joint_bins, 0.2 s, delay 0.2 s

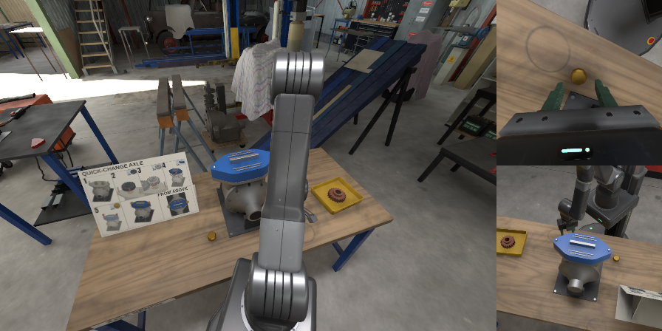R joints -8 45 121 1 14 -55, 371 -20 78, 0 1 -100, -88 47 1, 56. Torso joints 464. Camera -87 22 793, 72 20 -67, 27 -96 0

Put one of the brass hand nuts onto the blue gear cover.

128 128 128 128 128 128 129 128
